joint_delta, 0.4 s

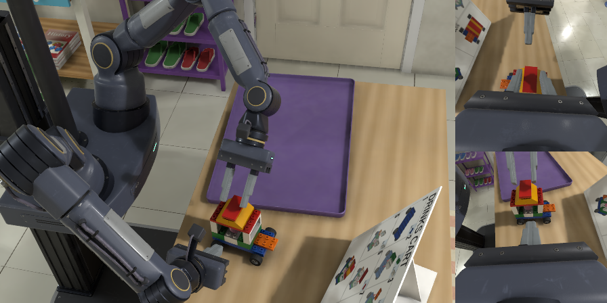R joints 42 32 8 92 31 72 51, 449 -308 120, 16 81 -57, 98 -19 0, 0. L joints -17 54 19 81 20 44 93, 462 -188 149, -16 -73 -67, -98 21 0, 37. Torso joints 517. Base. Camera 691 -958 1093, -21 68 -71, 97 22 -7

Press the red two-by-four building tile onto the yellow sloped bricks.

L354488374436402581652463 B500500500
